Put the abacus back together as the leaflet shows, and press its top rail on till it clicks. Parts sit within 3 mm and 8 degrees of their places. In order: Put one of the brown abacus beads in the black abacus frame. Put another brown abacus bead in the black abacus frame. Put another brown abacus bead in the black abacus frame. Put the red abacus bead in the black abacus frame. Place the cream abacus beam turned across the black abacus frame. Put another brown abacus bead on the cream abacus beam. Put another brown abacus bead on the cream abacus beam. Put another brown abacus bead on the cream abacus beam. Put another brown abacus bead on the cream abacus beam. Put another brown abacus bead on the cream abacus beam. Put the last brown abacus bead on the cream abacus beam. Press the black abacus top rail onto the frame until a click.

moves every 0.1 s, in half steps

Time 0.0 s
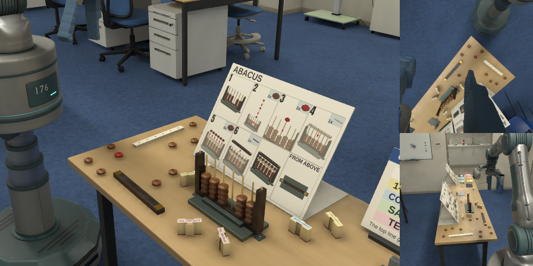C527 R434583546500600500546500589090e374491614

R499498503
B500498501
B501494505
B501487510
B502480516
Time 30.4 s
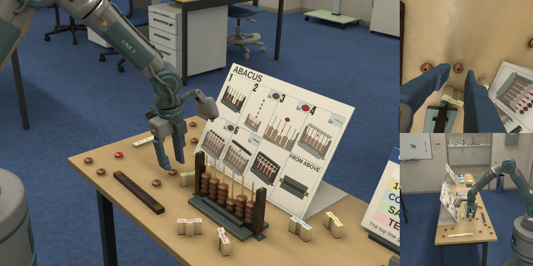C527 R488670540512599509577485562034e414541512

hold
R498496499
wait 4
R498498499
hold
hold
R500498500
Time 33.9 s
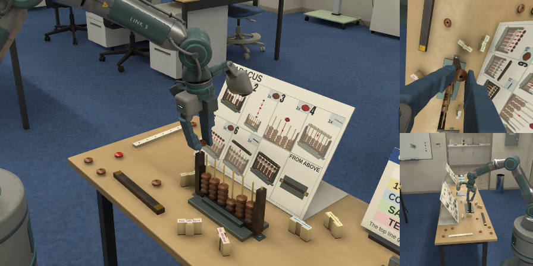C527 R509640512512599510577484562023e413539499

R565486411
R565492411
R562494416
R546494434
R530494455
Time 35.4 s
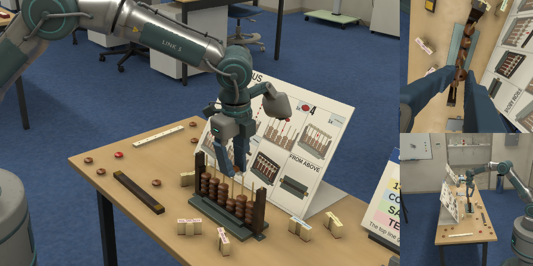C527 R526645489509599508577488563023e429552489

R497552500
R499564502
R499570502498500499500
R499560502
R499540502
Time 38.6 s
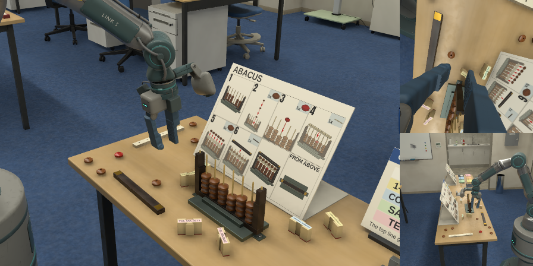C527 R483648530511599508577486562034e400532503

R425540569503498500500
R423542570
R423542570
R426542570
R424542568
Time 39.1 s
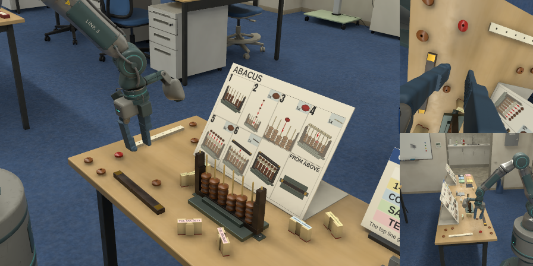C527 R463660549511599509576485563034e394531511

R424542568503500500500
R426540570
R436534560
R454526543
R473514523
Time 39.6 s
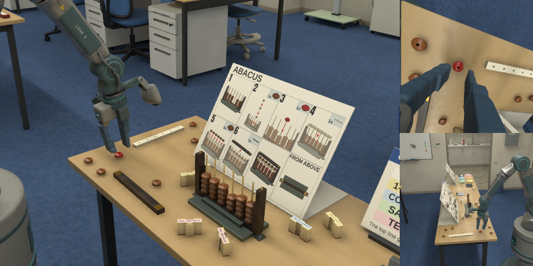C527 R448669564512599509576485563034e392532520

R488504509
hold
hold
hold
R500506497501500498497
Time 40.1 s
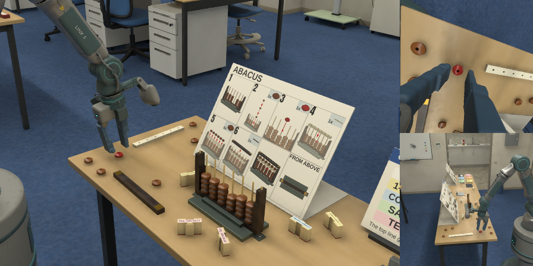C527 R447670565512599510576484563034e392532521

R499518494
R499526494
R500528497
R497522498
R497514498
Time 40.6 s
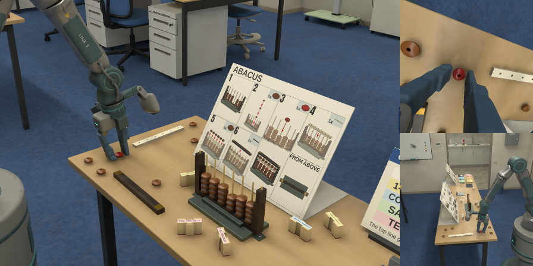C527 R446677564512599510576484563031e396535524

R497506498
R498502499500500500482
hold
hold
hold
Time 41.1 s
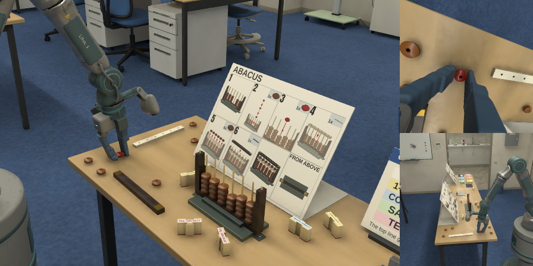C527 R446677564512599510576484563023e396535524

hold
hold
R500496497
R501480496
R507462490
R531448468
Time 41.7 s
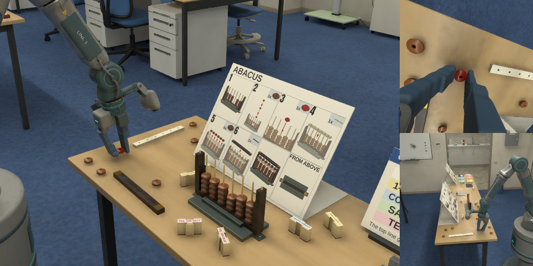C527 R448672563512599510576484563023e394534522

R557444445
R573446432
R575450428
R575452428
R575452429
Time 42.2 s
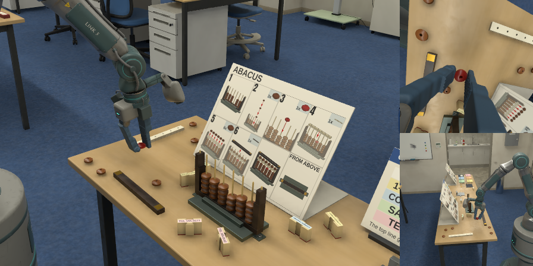C527 R467659545512599511576484563023e395531510

R575450429
R575450429
R575452428
R575454428
R575456429
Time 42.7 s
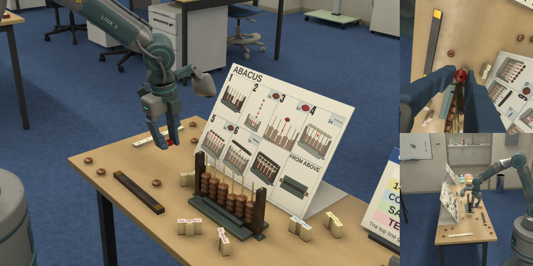C527 R488646525512599511576484563023e400532503

R576458427
R577466425
R577474425
R580482425
R581488423
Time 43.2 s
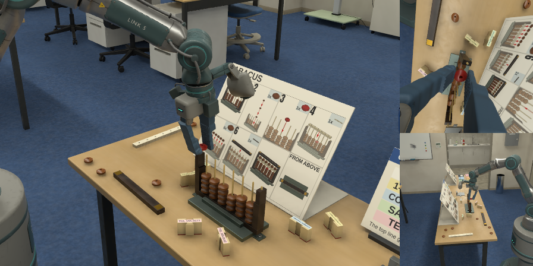C527 R510639504511599511576485563023e412538496

R580492425
R575494429
R559494444
R537494463
R516494482
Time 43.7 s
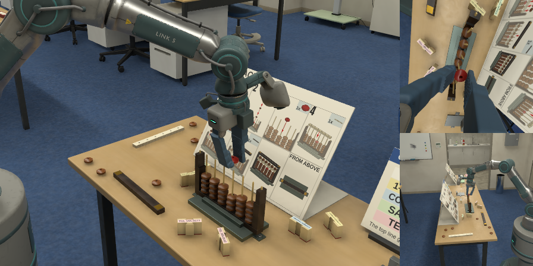C527 R526638489512599510576484563023e426548489

hold
hold
hold
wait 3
R498498503
hold
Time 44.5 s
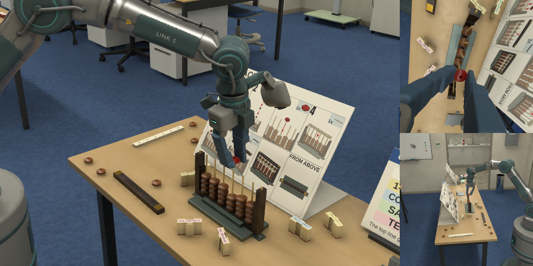C527 R526638489512599510576484563023e426549489

hold
R497496500
hold
R496502499
R496512499499500502500
R496520499
R497522500
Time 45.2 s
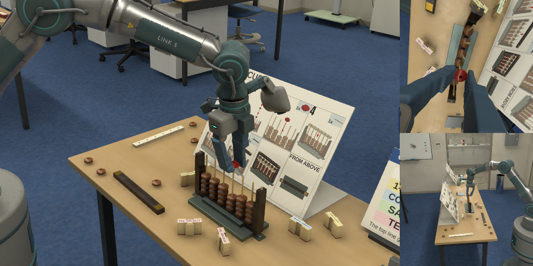C527 R526642489511599510577485563023e427550489

R497526500
R497534500
R497546500
R497558500
R497558500
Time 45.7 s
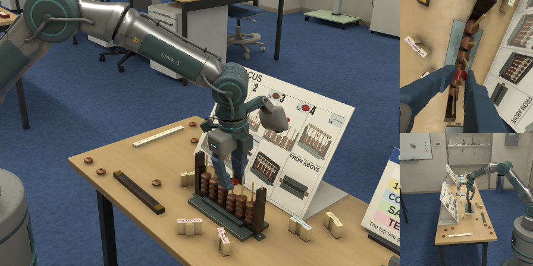C527 R526655489511599510576485563023e430553489

R497544500498500499500
R497524500
R497508500
hold
R497496500
hold
R497496500500500500510
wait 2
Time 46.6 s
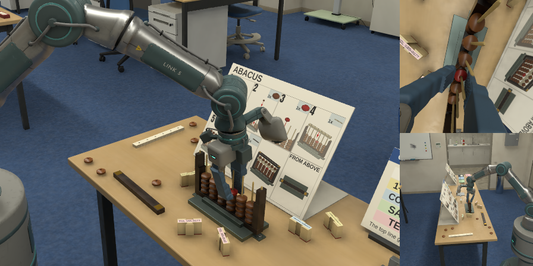C527 R526660489511599509576486563023e432555489

hold
hold
hold
hold
hold
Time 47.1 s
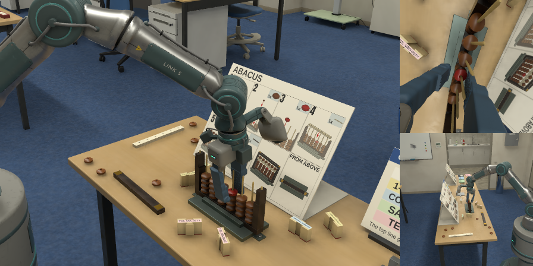C527 R526660489511599509576486563033e432555489

R499488502
R500472503
R500444503
R498416503
R495406506500498500495
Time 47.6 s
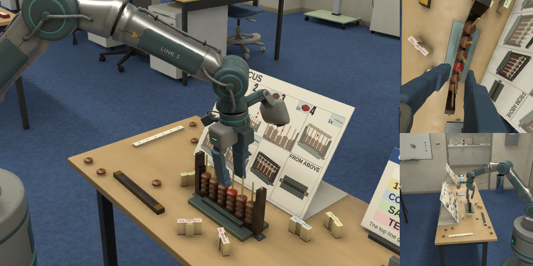C527 R526646489511599509576485563033e429552489

R488418516500492500500
R478444536500484500500
R465470564500474500500
R455490582500466500500
R450500588503464500500
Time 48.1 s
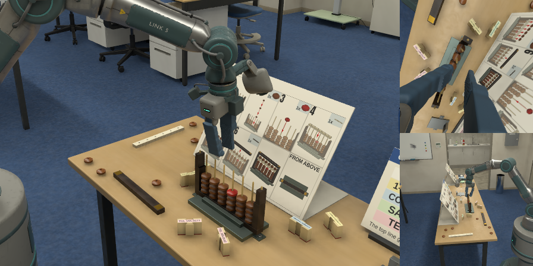C527 R518637504510599511561485578028e422545494

R451502586503464500500
R451504586502462499500
R451506586502462499500
R451506585503464501500
R451512585501464502500
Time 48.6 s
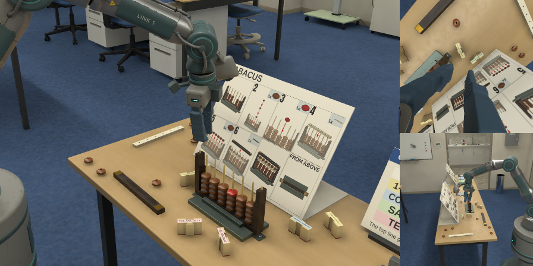C527 R506639527505599515530484594028e415540502

R452518586503464501500
R452522587502464499500
R453526585502464499500
R452530585502464502500
R452534585502464502500
